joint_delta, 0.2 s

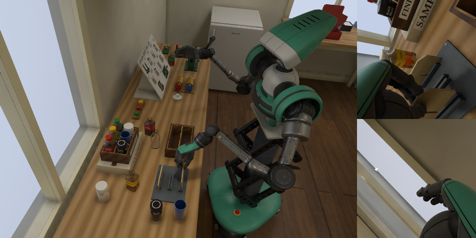R joints -1 25 31 128 -79 46 -147, 437 -260 385, 31 95 10, 89 -33 31, 96, tips 15 -12 123, 21 106 124, 4 106 125, -13 107 122, -28 104 102. L joints 34 51 -39 119 20 -81 20, 508 263 104, 13 45 -88, -96 28 0, 0, tips 15 -39 124, 24 -53 126, 6 -53 126, -9 -40 61, -21 -40 55. Torso joints 299. Base. Camera 662 1021 1061, -11 -75 -66, -99 11 5

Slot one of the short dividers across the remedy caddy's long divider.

L534514516536574496432500t502487496i498506498m499507497r500500497l500500498
